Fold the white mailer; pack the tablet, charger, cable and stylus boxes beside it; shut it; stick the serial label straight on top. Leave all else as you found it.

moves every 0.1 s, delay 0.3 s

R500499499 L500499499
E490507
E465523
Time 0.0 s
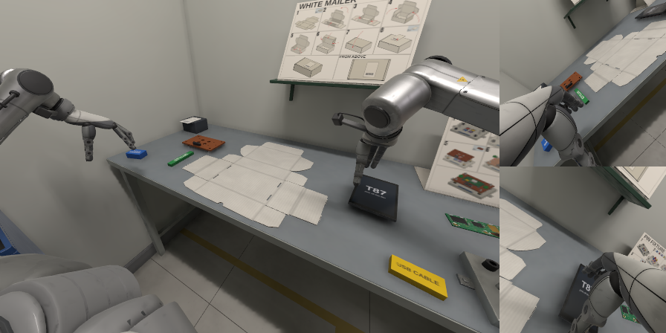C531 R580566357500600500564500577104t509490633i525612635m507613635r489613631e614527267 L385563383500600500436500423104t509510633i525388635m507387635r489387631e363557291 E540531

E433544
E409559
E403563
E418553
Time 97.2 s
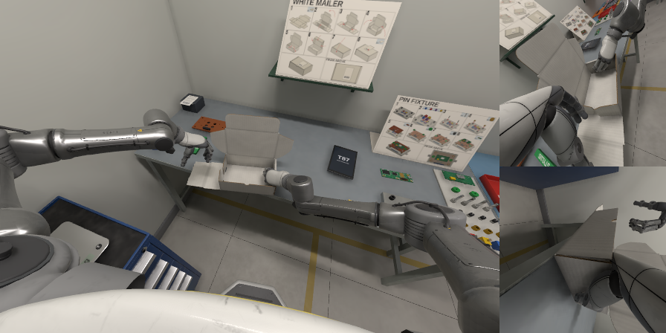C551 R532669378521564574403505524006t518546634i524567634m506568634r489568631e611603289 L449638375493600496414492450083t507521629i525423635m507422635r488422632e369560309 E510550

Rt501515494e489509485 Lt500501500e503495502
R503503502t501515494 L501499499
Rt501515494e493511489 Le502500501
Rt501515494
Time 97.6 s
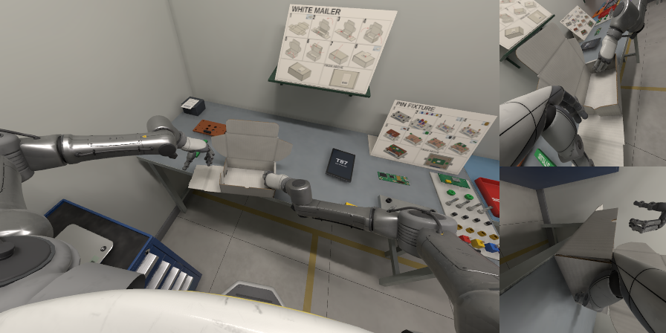C551 R532676378521564574403505524006t518546634i524567634m506568634r489568631e608608287 L449645375492600496414491451083t507521628i525423635m507422635r488422632e370564309 E510550

Rt501514494
Rt501515494
Rt501514494 L501499500
Rt501514494
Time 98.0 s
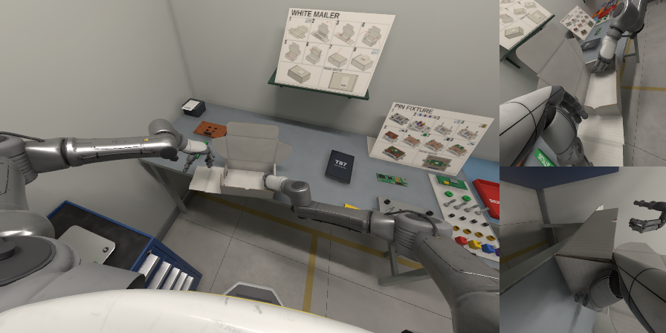C551 R532678378521564574403505523006t518546634i524567634m506568634r489568631e607610286 L449647375493600496414491451084t507523628i525423635m507422635r488422632e370565309 E510550

Rt501514494 Le501515496
Rt501514494 Le501529490
Rt501514494 L501500499e503536488
Rt501514494i500496499 Le506539488
Rt501514495 Le508540487
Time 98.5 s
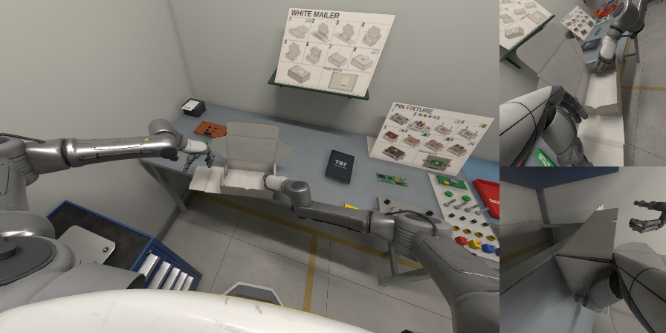C551 R532678378521564574403505523006t518546633i524567634m506568634r489568631e607610286 L449647375493600496413492451084t507523628i525423635m507422635r488422632e370568308 E510550

Rt501514495 Le512541488
Rt501514495 Le516542488
Rt501514494 Le520542488
Rt501514494 Le524542489
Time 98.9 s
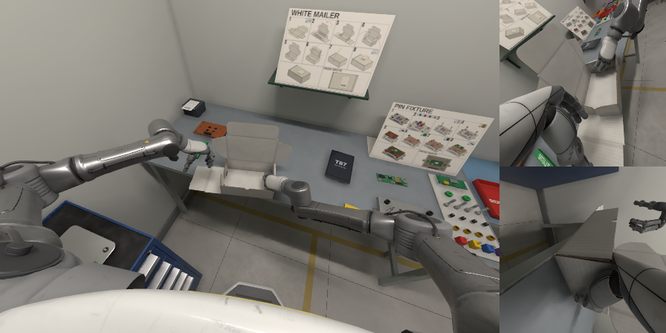C551 R532678378521564574403505523006t518546633i524567634m506568634r489568631e607610286 L449647375493600496413492451084t507523628i525423635m507422635r488422632e372584302 E510550

Rt501514494 Le527540491
Rt501514495 Le521527495
Rt501514495
Rt501514495
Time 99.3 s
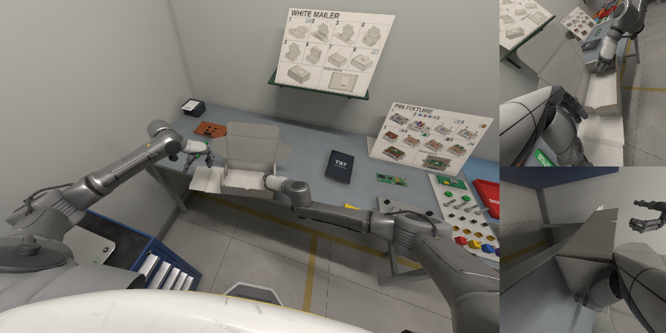C551 R532678378521564574403505523006t518546633i524567634m506568634r489568631e607610286 L449647375493600496413492450084t507523628i525423635m507422635r488422632e379602296 E510550

Rt501514494 L501499500
Rt501514494
R502502502t501516494 L499501500499498499500
R502499502t501517493i499495498m500497499 L490507499498490492500
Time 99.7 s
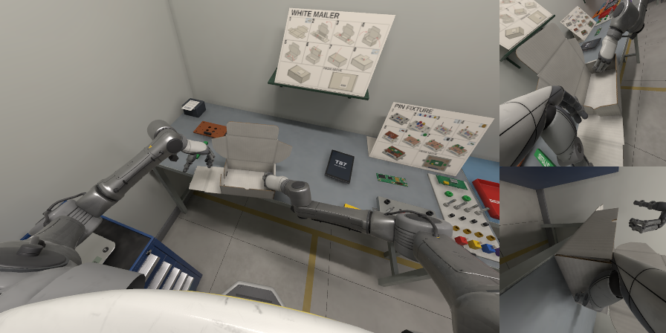C551 R532678378521564574403505523006t518546634i524567634m506568634r489568631e607610286 L449647375493600496414492450084t507523628i525423635m507422635r488422632e384609294 E510550

R503496502t501517493r500497499 L480513498496481486500
R503496499504501500500t501516493 L475517497495478484500
R502497493503503500500t501516493i500494499 L474517497495477483500
R502498488502506500500t501516493 L475516496496477483500
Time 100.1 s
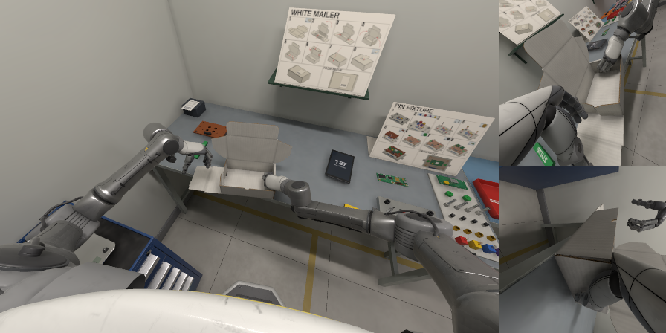C551 R532678378521564574403505523005t518546634i524568634m506568634r489568631e607609285 L446649374501600493419497442084t507523628i525423635m507422635r488422632e383610290 E510550

R503499485502508500500t501517493 L475517495496478484500
R504499485502509500500t501517493 L476517495495478484500e509518472
R503499486501508500500t501517493 L476518496495477484500
R502500489501506500500t501517493 L477518496495477484500
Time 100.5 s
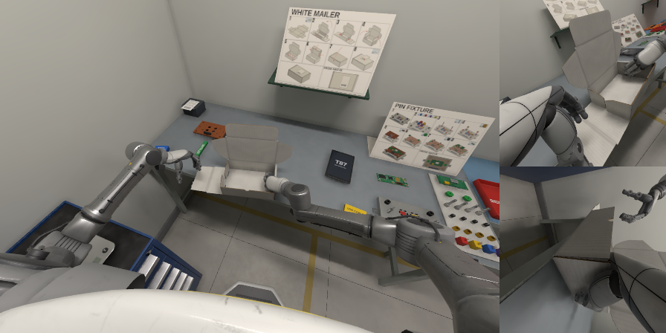C551 R533677375526562574405505530006t518546634i524567634m506568634r489569631e608611282 L436656373530595491445509417084t507523628i525423635m507422635r488422632e382617275 E510550

R502500492501504500500t501517493 L477518496495478484500
R501502495t501517493 L476518496496478484500
R501505498500501501500t501517493 L479516495496480486500
Rt501517493 L489510496497488492500
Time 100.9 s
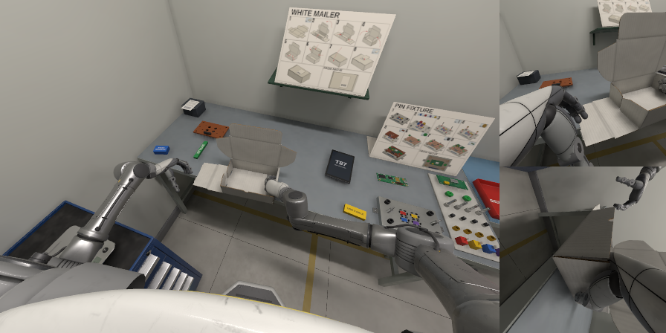C551 R534677370534561571408505540006t518546634i524567634m506568634r489569631e608615278 L426664372555583498479512403084t507523628i525423635m507422635r488422632e385624263 E510550

Rt501517493 L498503499
Rt501517493
Rt501517493
Rt501517493
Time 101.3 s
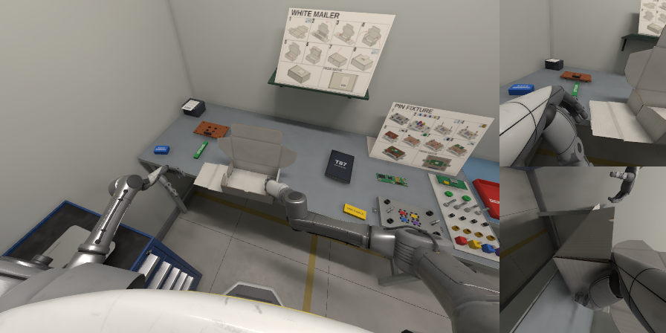C551 R535677370535562570409504541006t518546634i524567634m506568634r489569631e607616278 L419669372568573508504508400084t507523628i525423635m507422635r488422632e390629255 E510550

Rt501517493
Rt501517493
Rt501517493
Rt501517493 L501498499
Rt501517493
Rt501517493
Rt501517493
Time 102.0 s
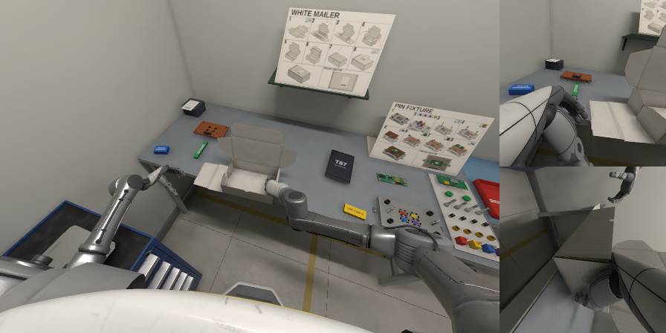C551 R535677370534563570409504541006t518546634i524567634m506568634r489569631e607616278 L419669372568573508503508400084t507523628i525423635m507422635r488422632e390629255 E510550

Rt501517493
Rt501517493
Rt501517493 L510486500501501501500
Rt501517493 L524468501503502502500
Rt501517493 L532457501504504503500
Rt501517493 L534454501504504503500
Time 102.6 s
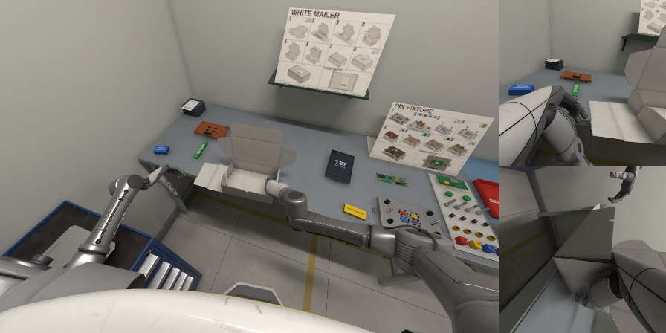C551 R535677370535563570409504541006t518546634i524567634m506568634r489569631e607616278 L419668372567573508503508400084t507523628i525423635m507422635r488422632e390629255 E510550

Rt501517493 L536455502504504503500e508503512
Rt501517493 L539458501503505503500e511504516
Rt501517493 L544467499503504503500
Rt501517493 L550479497503503502500
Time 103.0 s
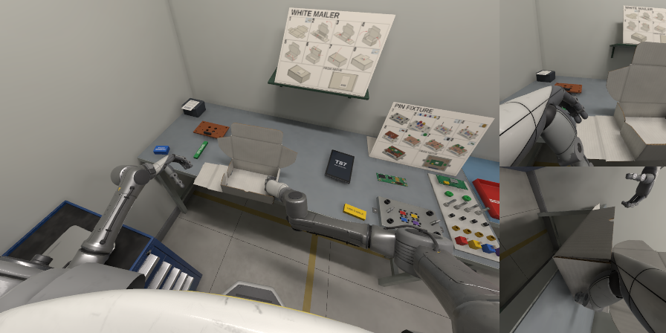C551 R535677370535563570409504541006t518546634i524567634m506568634r489569631e607616278 L433650373564576509498514401084t507523628i525423635m507422635r488422632e391629256 E510550

Rt501517493 L554490495503503501500
Rt501517493 L555496494502503501500
Rt501517493 L556498493502502501500
Rt501517493 L557499493502502501500
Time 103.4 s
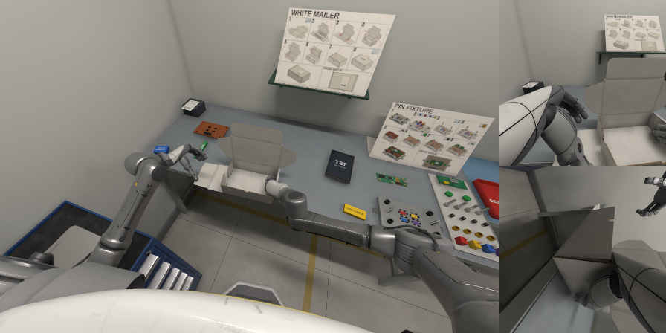C551 R535678370535563570409504541006t518546634i524567634m506568634r489569631e607616278 L453638372561578509492518402084t507523628i525423635m507422635r488422632e398633261 E510550

Rt501517493 L557499493502502502500
Rt501517493 L556499493502502502500
Rt501516493 L556499493502502501500
Rt501516493 L556499493502503501500e524502512
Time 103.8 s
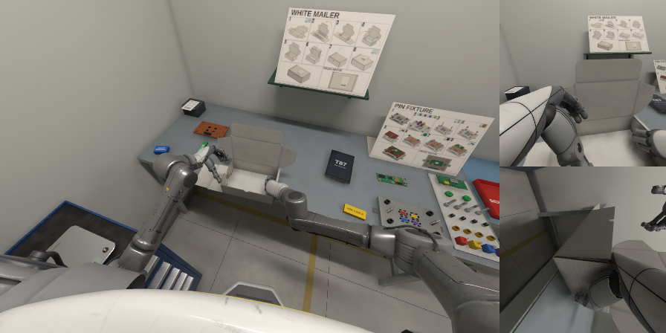C551 R534678370535563570409504541005t518546634i524567634m506568634r489569631e607616278 L477638369560579509488520403084t507523628i525423635m507422635r488422632e413638264 E510550

Rt501516493 L556499493502503502500e511498519
Rt501516493 L554500494502502502500e511496522
Rt501516493 L548500507e513493530
Rt501517493 L539499525501501500500e509487543
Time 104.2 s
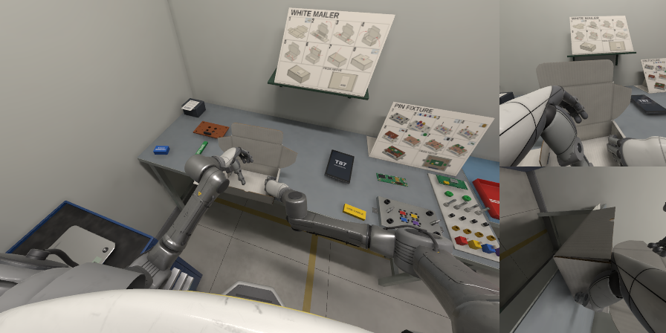C551 R534678370535563570409504541006t518546634i524567634m506568634r489569631e607616278 L502638367558581510484523404084t507523628i525423635m507422635r488422632e428641268 E510550

Rt501516493 L524497533e506485542
Rt501516493 L509494531
Rt501516493 L502493528
Rt501516493 L502495527m500500501
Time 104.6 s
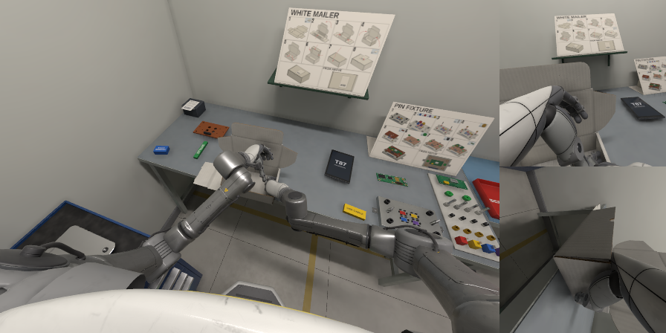C551 R534677370535563570409504541006t518546634i524567634m506568634r489569631e607616278 L522638373557582510482524405084t507523628i525423635m507422635r488422632e433638281 E510550

Rt501516494 L504500527
Rt501516494 L505504526
Rt501516493i499495498 L504504519m500497501r500499500
Rt501517493 Lm500496501r501497500
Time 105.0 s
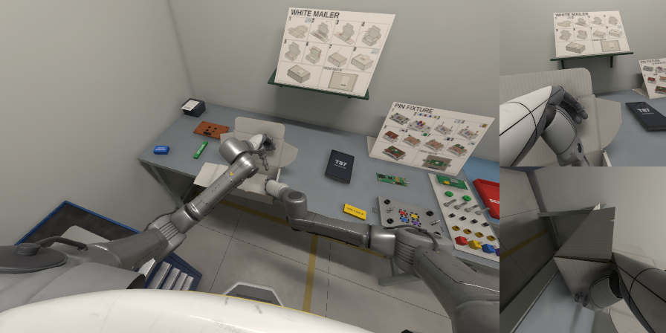C551 R534678370535563569409504541006t518546633i524567634m506568634r489569631e607616278 L524636386557581510482524405084t507523628i525423635m506424635r488422631e436633293 E510550

Rt501517493 Lm500495500r501495500
Rt501516493 L499499499m500495499r501494500
Rt501516493 Lr500495500
Rt501516493 L500500500m500498499r499497500
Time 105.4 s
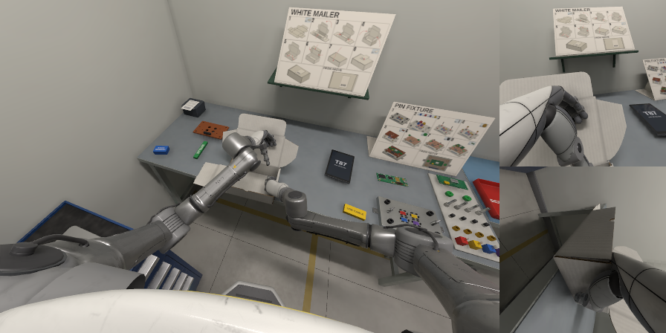C551 R534678369535564568409505542006t518546634i524567634m506568634r489568631e607615278 L526638392557581510482524405084t507523628i525423635m507423636r489423631e438630298 E510550

Rt501516493 Lm499501500r498500501
Rt501516493 L497499484m499504501r498503501
Rt501516493 L492499460m500504501r498505501
Rt501516494 L481499451r499506500
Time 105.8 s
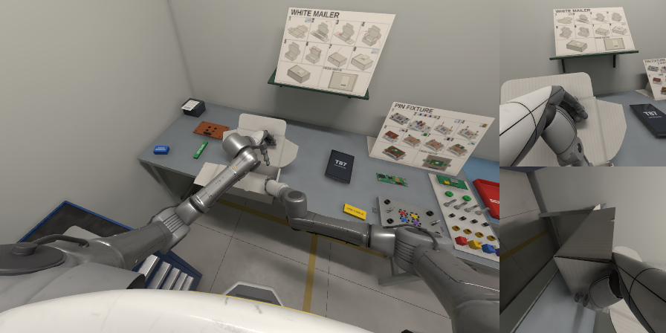C551 R534678369535564568409505542006t518546634i524567634m506568634r489568631e607615278 L526638392557581510482524405086t507523628i525423635m507420634r489419631e438630298 E510550

Rt501516494 L468499456499500499500m501501500r501502499
Rt501516494 L456500472498499499500m500499500r501499499
Rt501516493 L446502490497499499500r501497500e453496485
Rt501516493 L441502500497499498500e448490491
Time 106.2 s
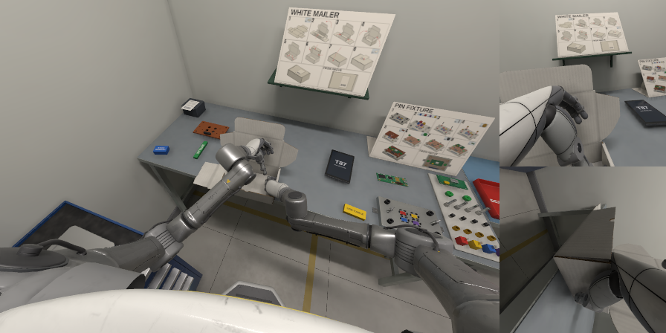C551 R534678369535563569409504541006t518546634i524567634m506568634r489568631e607615278 L520637377557581511483525405084t507523628i525423635m506424635r487425632e434635287 E510550

Rt501516493 L440501502498499498500
Rt501516494 L440501501498498498500
Rt501516494 L441501501498498499500
Rt501516494 L442500501498498499500
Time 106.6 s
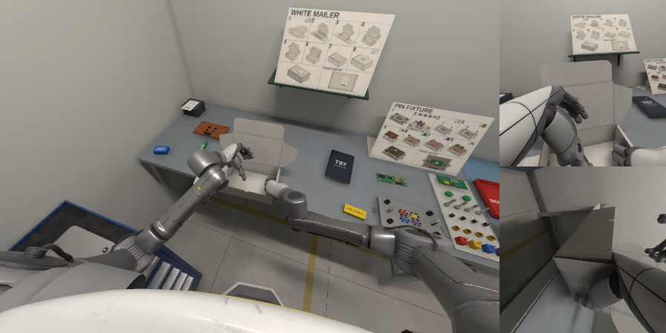C551 R534678369535563570409504541006t518546634i524567634m506568634r489568631e607616278 L496638373559580510486522404084t507523628i525423635m506423635r488422632e415635278 E510550

Rt501516493 L442500502498498498500
Rt501516493 L441501502498498498500
Rt501516493 L442501501498498499500
Rt501516494 L444507500498497499500
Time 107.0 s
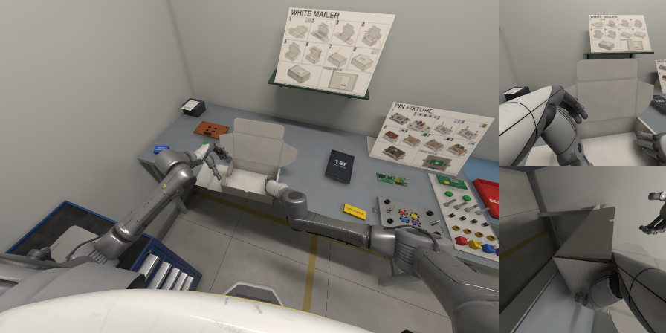C551 R534677370534563570409504541006t518546634i524567634m506568634r489568631e607616278 L471638374561579509489520403084t507523628i525423635m506423635r488422632e395628272 E510550

Rt501516494 L446516498497497498500
Rt501516494 L454527495497496497500
Rt501516493 L462539492497494497500
Rt501516493 L468546489496494497500
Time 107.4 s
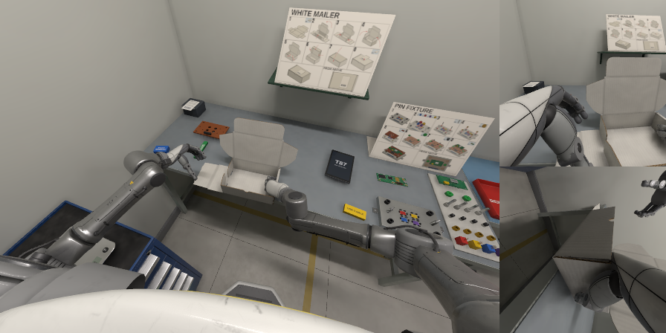C551 R535677370534563570409504541006t518546634i524567634m506568634r489568631e607616278 L445641374562578509493517402084t507523628i525423635m506423635r488422632e378617265 E510550

Rt501516493 L470548489496494497500
Rt501516494 L473550492497494498500
Rt501516494 L480552495498495498500
Rt501516494 L491554500498497499500
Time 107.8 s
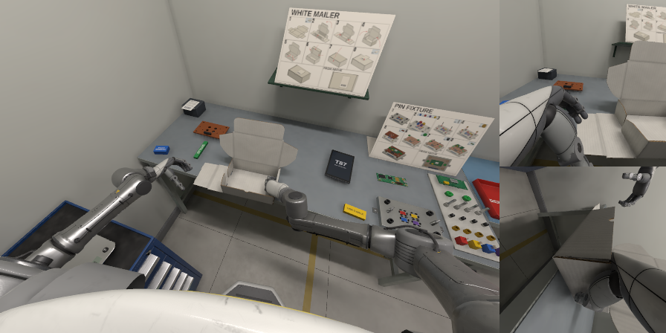C551 R535678370534563570409504541006t518546634i524567634m506568634r489568631e607616278 L427662371566574510503511401084t507523628i525423635m506423635r488422632e371612256 E510550

Rt501516493 L501555506
Rt501516493 L504541506
Rt501516493 L502516503
Rt501516494
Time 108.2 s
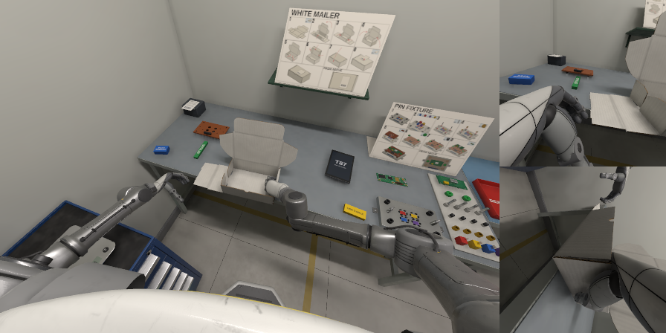C551 R535677370534563570409504541006t518546634i524567634m506568634r489568631e608616278 L422683371568573511508508401084t507523628i525423635m506423635r488422632e373614259 E510550

Rt501516494 L500499499
Rt500516494
Rt501516494
Rt501516493 Lt500499501
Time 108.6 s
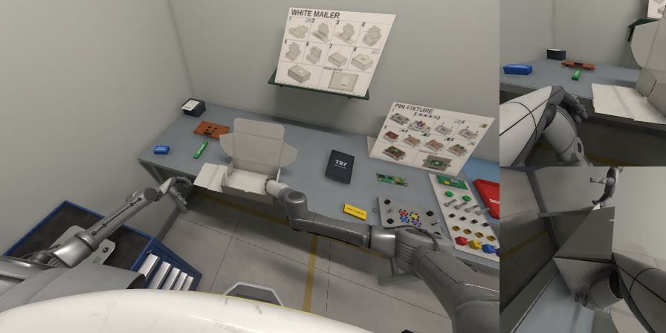C551 R535678370534563570409504541006t518546634i524567634m506568634r489568631e607616278 L422690372568573511508508401084t507523628i525423635m506423635r488422632e377617263 E510550

Rt500516493 L510500499
Rt500516493 L525502498t500499500
Rt500516494 L526492498501499498500
Rt500516494 L513474499502499494500
Rt500516494 L506461499501502491500t500498501
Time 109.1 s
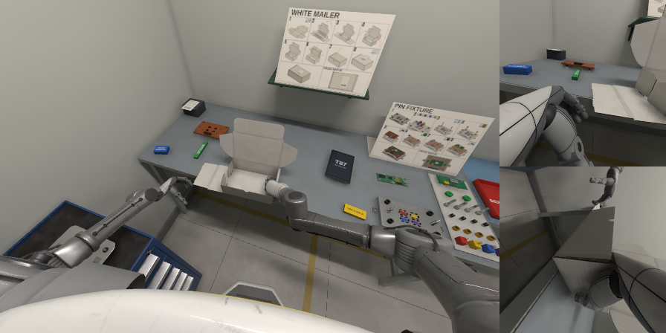C551 R535678370534563570409504541006t518546634i524567634m506568634r489568631e608616278 L424691372567573511508508401083t507522628i525423635m506423635r488422632e378618263 E510550

Rt500516494 L507455499499506490500i501499500
Rt500516493 L513456498498510492500
Rt500517493 L520458498498512493500t500501500
Rt500517494i500495499 L525462498499514495500i501499500
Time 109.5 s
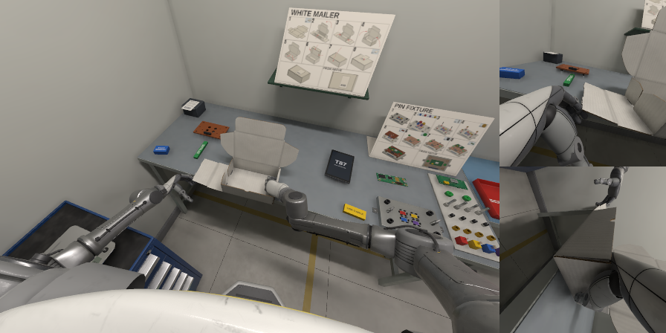C551 R535678370534563570409504541006t518546634i524567634m506568634r489568631e607616278 L431681372573568512508509401082t507521628i524423635m506423635r488422632e377618261 E510550

Rt500516494 L529466497500516498500t500502499
Rt500516493 L532475495507508500500t500502499i500499500
Rt500517493 L533487491516494500500e513522475
Rt500517493 L534491487522485498500t500499500i499499500e540552448
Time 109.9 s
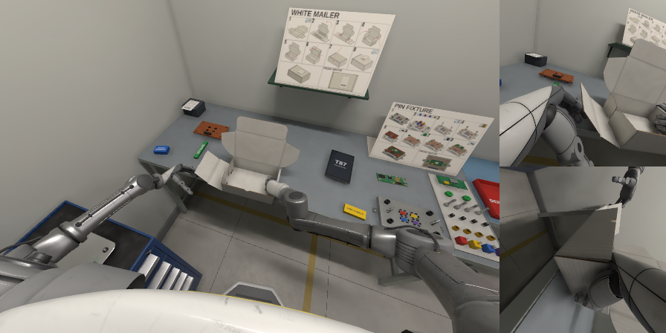C551 R535678370534563570409504541005t518546634i524567634m506568634r489568631e608616278 L439664370580560498493506400082t507521629i525422635m506423635r488422632e371610266 E510550

Rt500517493 L532492487524485498500i499499501e559560443
Rt500517493 L527497490523487500500t500499501i499500501
Rt500517493 L525501492522488501500t500498501i500502500
Rt500516493 L524502493522488501500t500499501i501503500
